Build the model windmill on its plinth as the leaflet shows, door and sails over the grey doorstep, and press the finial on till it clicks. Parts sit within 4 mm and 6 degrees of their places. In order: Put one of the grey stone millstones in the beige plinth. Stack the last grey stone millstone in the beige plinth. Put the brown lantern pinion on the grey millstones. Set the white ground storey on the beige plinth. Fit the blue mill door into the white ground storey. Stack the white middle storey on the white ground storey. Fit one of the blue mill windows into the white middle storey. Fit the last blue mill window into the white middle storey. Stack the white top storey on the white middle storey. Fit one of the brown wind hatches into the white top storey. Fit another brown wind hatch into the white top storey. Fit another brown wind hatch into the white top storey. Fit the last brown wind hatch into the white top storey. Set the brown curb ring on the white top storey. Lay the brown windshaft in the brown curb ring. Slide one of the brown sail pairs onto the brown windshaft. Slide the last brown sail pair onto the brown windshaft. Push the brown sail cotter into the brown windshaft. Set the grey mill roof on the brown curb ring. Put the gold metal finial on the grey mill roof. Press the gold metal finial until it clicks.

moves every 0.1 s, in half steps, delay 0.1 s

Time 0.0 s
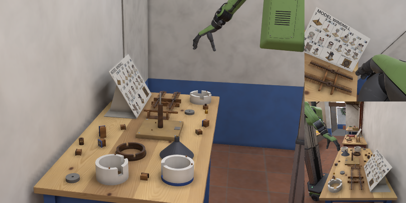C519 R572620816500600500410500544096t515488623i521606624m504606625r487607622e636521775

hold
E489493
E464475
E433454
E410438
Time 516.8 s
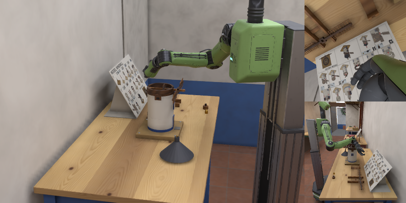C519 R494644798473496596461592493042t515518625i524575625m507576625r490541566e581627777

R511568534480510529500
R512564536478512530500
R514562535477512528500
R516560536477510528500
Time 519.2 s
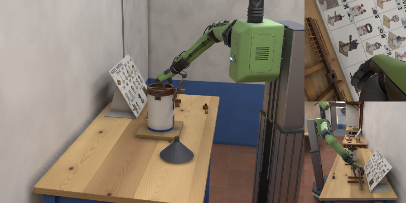C519 R516685839496588547401500490042t515518625i524575625m507576625r490541566e586592790

R492470501466516502500
R488466497466516502500
R484462494466518502500
R481458491467516500500
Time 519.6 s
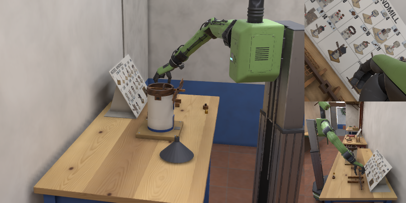C519 R514679838498597523400497502042t515518625i524575625m507576625r490541566e580587790

R480458489469514499500
R479462488472514497500
R483470488479510496500
R487478491486506498500
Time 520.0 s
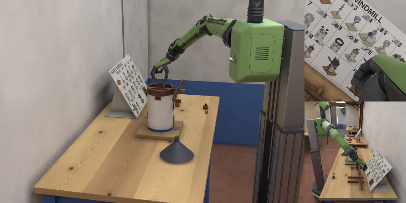C519 R510670835500600500401500514042t515518625i524575625m507576625r490541566e574583789

R494488496493504499500
hold
hold
hold
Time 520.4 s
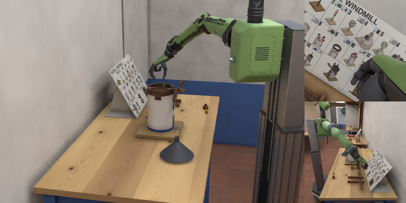C519 R508667834501600494402502517042t515518625i524575625m507576625r490541566e572581789

R499504498
R499516498e500516500
R500530500e500532500
R500544500e500542500
R500554500e503546501
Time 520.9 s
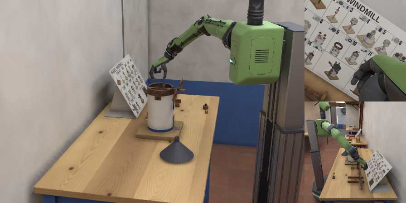C519 R508671834501600494401502517042t515518625i524575625m507576625r490541566e572585789

R500554500e503546501
R499550503e503546501
R499548503e500544500
R498546501e500544500
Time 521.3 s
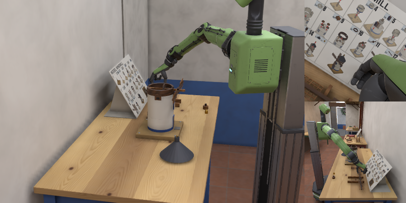C519 R508682834501600495402502517042t515518625i524575625m507576625r490541566e572595789

R498542501e500544500
R498532501e497540499
R498516501e497522499
hold
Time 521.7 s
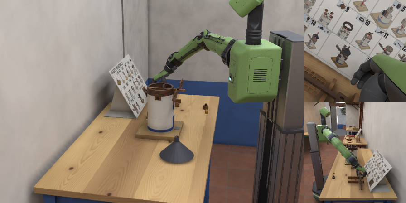C519 R508691834501600494401502517042t515518625i524575625m507576625r490541566e572605789

hold
hold
hold
R501510493
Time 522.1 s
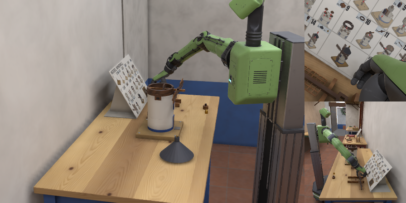C519 R508691834501600494401502517042t515518625i524575625m507576625r490541566e572605789

R501520487
R501528487504502500500
R502532486507504501500
R502528490508506503500
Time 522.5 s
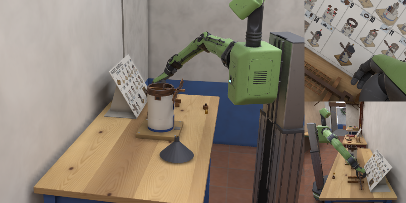C519 R508695832501600495402502517042t515518625i524575625m507576625r490541566e573606789

R502518495508504503500
R501508497
R500502500
hold
